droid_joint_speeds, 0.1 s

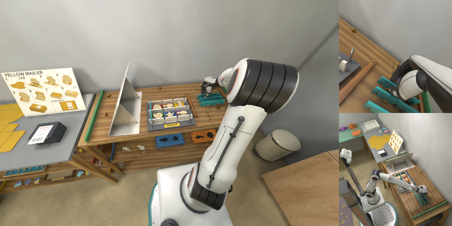R joints 31 18 106 42 31 -79, 655 -246 63, 10 0 -99, 99 -1 10, 13, tips 21 50 177, 33 83 178, 9 84 178, -14 57 93, -30 56 85. Torso joints 389. Base. Camera 18 143 652, 64 -10 -77, -16 -99 0

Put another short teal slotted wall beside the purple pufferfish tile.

[0.00, 0.00, 0.00, 0.00, 0.00, 0.00, 0.99, 0.000, 0.020, 0.000, 0.000, -0.020, 0.000, 0.000, -0.020, 0.000, 0.000, 0.000, 0.000, 0.000, 0.000, 0.000, 0.000, 0.000, 0.000, 0.00]
